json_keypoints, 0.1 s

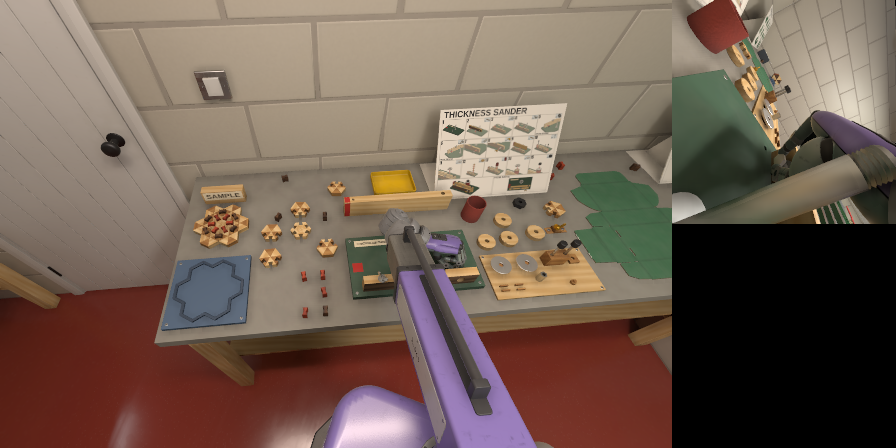R 561 20 46, -25 -54 -80, 38 -82 44, 0, tips 15 34 122, 16 62 122, 7 33 78, -8 30 71, -17 31 63. Base. Camera 26 196 829, 57 20 -80, 33 -94 0
{"arm": {"points": [591.3, 85.5, 142.4, 557.5, 28.6, 41.7, 565.1, 12.2, 50.4], "thumb": [15.0, 34.2, 121.9], "index": [15.9, 62.4, 122.3], "middle": [6.6, 33.4, 78.2], "ring": [-8.2, 29.6, 70.9], "little": [-17.2, 31.3, 62.5]}, "base": [0.0, 0.0, 0.000]}

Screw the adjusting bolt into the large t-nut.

{"arm": {"points": [597.2, 76.2, 144.9, 557.7, 28.2, 41.8, 565.5, 11.2, 48.6], "thumb": [15.0, 34.0, 121.7], "index": [15.8, 63.4, 122.3], "middle": [6.6, 33.3, 77.7], "ring": [-8.2, 29.5, 69.0], "little": [-17.1, 31.4, 60.8]}, "base": [0.0, -0.2, 0.000]}
